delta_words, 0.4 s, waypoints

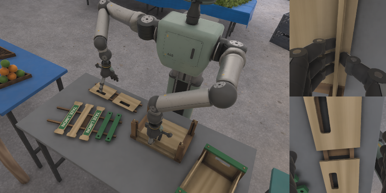R -194 930 1074, 0 100 0, 52 0 86, 126, tips 0 -75 145, 23 74 147, 0 74 147, -23 74 146. L 108 965 666, 7 99 11, -50 13 -85, 0, tips 0 10 144, 23 -8 146, 0 -8 146, -23 -8 146. Base. Camera 1827, 4 69 72, 100 -6 0

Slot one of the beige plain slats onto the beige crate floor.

R left 66 up 5 near 72 cw 20 close 24t500515500i500485500m500484500r500484500 L left 1 tipaway 0 open 3t500501500i500499500m500499500r500499500 B500500500
